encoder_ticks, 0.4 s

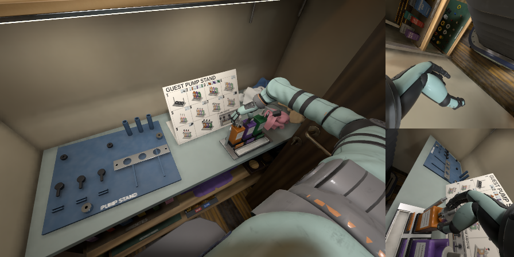R joints 3 76 -6 83 133 -79 -47, 380 -496 978, 1 0 -100, 56 83 0, 41, tips 13 13 104, 20 66 105, 6 66 105. L joints -38 8 -3 86 10 -45 1, 23 325 612, -48 23 -85, -86 5 50, 39, tips 13 -4 104, 12 -75 105, 6 -36 62. Torso joints 352. Base. Head -31 46. Camera 74 -44 1482, 57 -36 -74, -52 -85 1
2082,2913,1975,2993,3565,1155,1508,41,13,13,104,20,66,105,6,66,105,1615,2135,2009,3025,2162,1538,2057,39,13,-4,104,12,-75,105,6,-36,62,352,0,0,2048,1691,2572

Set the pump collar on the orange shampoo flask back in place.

2356,2837,1807,2768,3756,642,1275,41,13,13,104,20,66,105,6,66,105,1614,2135,2009,3025,2162,1539,2057,39,13,-4,104,12,-75,105,6,-36,62,352,0,0,2048,1691,2572
